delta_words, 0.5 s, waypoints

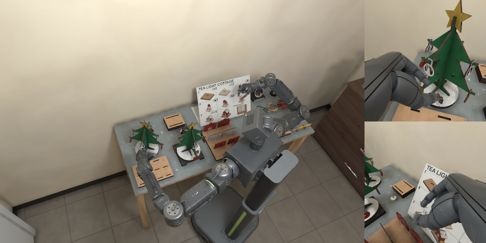R 446 1295 1170, -43 77 -48, -74 0 67, 8, tips 12 25 105, 13 54 106, 5 37 62, -8 34 55, -18 33 50. L -127 1417 803, 41 73 54, 80 0 -60, 8, tips 13 -25 105, 13 -54 106, 5 -37 62, -8 -34 55, -18 -33 50. Base. Camera 2436, 4 80 59, 100 -5 0

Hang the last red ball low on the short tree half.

R right 0 tipaway 0t500500500i500501500m500500499r500500500l500500500 L right 108 up 62 near 53 tipnear 2 cw 15 tipleft 2 open 1t500500500i500499500m500500500l500500500 B500500500
